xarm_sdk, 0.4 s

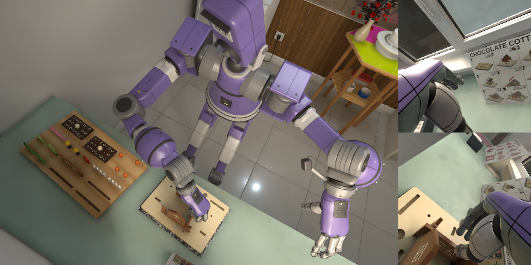R 488 111 109, 17 0 -99, 11 99 2, 14, tips 14 32 125, 24 61 126, 6 61 125, -10 40 66. L 463 399 397, 0 0 -100, -86 -50 0, 96, tips 15 12 123, 21 -106 124, 4 -106 125, -13 -107 122. Base. Camera 802 145 1057, -55 -16 -82, -47 87 14
right.set_servo_cartesian([487.5, 111.3, 108.7, 179.1, 9.8, 173.6])
right.set_gripper_position(120)
right.move_thumb(14.5, 32.1, 124.6)
right.move_index(24.0, 60.8, 125.5)
right.move_middle(6.3, 60.6, 125.4)
right.move_ring(-9.9, 39.9, 65.7)
left.set_servo_cartesian([463.2, 399.3, 396.5, -180.0, -0.2, -59.8])
left.set_gripper_position(850)
left.move_thumb(15.1, 12.0, 123.1)
left.move_index(21.1, -105.7, 124.2)
left.move_middle(4.0, -106.2, 125.3)
left.move_ring(-12.5, -106.9, 121.5)
base.move(0.0, 0.0, 0.0)

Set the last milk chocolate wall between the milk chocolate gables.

right.set_servo_cartesian([493.2, 71.2, 154.9, 179.4, 9.9, 166.6])
right.set_gripper_position(115)
right.move_thumb(14.5, 32.2, 124.6)
right.move_index(24.3, 60.1, 125.6)
right.move_middle(6.3, 60.3, 125.4)
right.move_ring(-9.9, 39.9, 65.8)
left.set_servo_cartesian([463.1, 399.3, 396.7, -180.0, -0.2, -59.8])
